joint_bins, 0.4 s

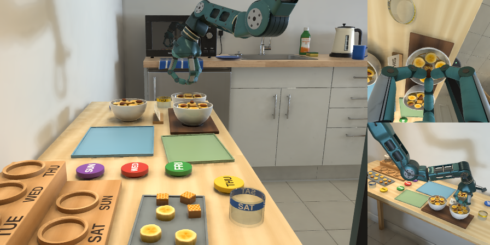R joints 46 27 76 27 -76 137, 450 -318 925, -5 3 -100, -100 4 5, 9, tips 0 -14 136, 12 7 136, -10 6 136. Torso joints 790. Base. Camera 248 832 1109, 18 -95 -26, -98 -18 0

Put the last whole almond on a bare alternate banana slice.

132 135 112 130 134 121 0 128 128 128 128 128 129 128 128 128 128 128 128 128
